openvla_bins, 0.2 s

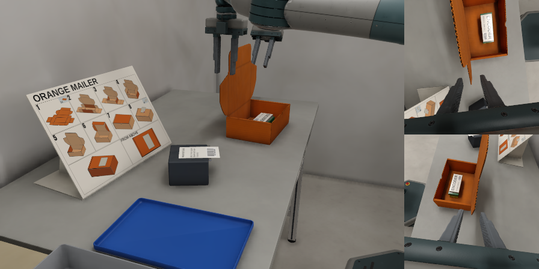R 239 -297 1546, -26 95 -17, -89 -17 42, 42. L 76 -215 1232, -1 93 37, 89 17 -41, 44. Base. Camera 1292, -1 -93 -37

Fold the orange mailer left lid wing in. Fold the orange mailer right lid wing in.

120 147 125 125 129 125 84 125 146 138 125 131 123 88 128 128 128
